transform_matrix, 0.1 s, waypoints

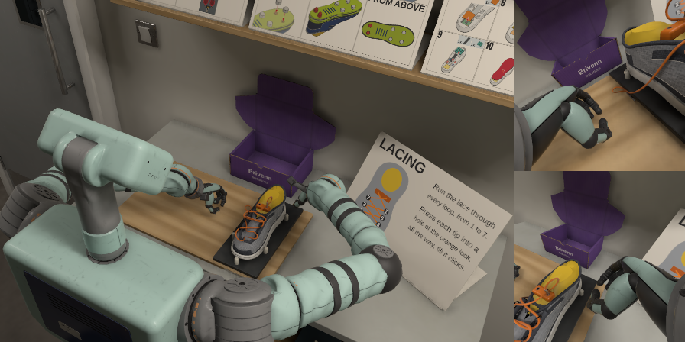R 582 -85 151, -9 54 -84, 99 2 -10, 3, tips 15 28 91, 15 51 92, 5 36 62. L 544 149 38, 1 -34 -94, -100 -2 0, 4, tips 15 -28 91, 15 -51 92, 5 -37 62. Base. Camera -366 -492 1150, 66 37 -65, 49 -87 0
right matrix: 0.040 0.995 -0.093 0.582 0.840 0.017 0.542 -0.085 0.541 -0.100 -0.835 0.151; gripper: 0.003; thumb: 0.015 0.028 0.091; index: 0.015 0.051 0.092; middle: 0.005 0.036 0.062
left matrix: 0.016 -1.000 0.007 0.544 -0.940 -0.018 -0.342 0.149 0.342 -0.001 -0.940 0.038; gripper: 0.004; thumb: 0.015 -0.028 0.091; index: 0.015 -0.051 0.092; middle: 0.005 -0.037 0.062
base: 0.000 0.000 0.000

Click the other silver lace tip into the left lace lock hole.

right matrix: 0.043 0.994 -0.097 0.582 0.842 0.016 0.540 -0.085 0.538 -0.105 -0.836 0.151
left matrix: 0.000 -1.000 0.000 0.548 -0.940 0.000 -0.342 0.146 0.342 0.000 -0.940 0.037; gripper: 0.005; thumb: 0.015 -0.027 0.090
base: 0.000 -0.001 0.001
